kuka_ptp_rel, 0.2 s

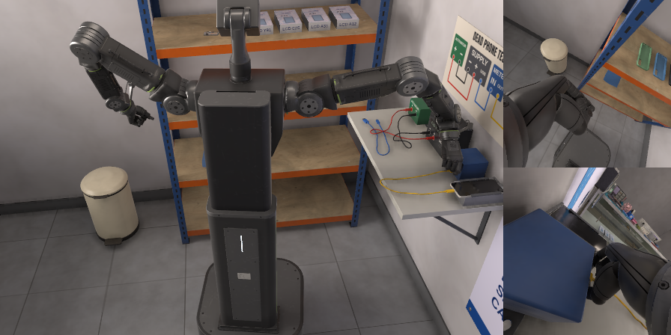R joints 1 108 -66 73 -72 71 -35, 90 -715 28, -5 -4 -100, -100 -5 5, 3, tips 11 28 90, 15 51 92, 5 37 53, -9 36 47, -18 35 43. L joints 14 136 -72 134 31 17 152, 272 395 113, 25 -78 -57, -53 -60 60, 0, tips 18 -37 68, 15 -40 105, 5 -37 63, -8 -33 56, -19 -32 50. Torso joints 713. Base. Camera -1220 -173 1026, 79 10 -60, 9 -99 -4

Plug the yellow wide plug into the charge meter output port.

R: PTP_REL {A1 -0.11, A2 0.73, A3 -0.60, A4 1.48, A5 -0.76, A6 -1.90, A7 1.29}
R: GRIP(0.0)
R: SET_thumb({thumb_x 1.2, thumb_y -0.7, thumb_z 0.6})
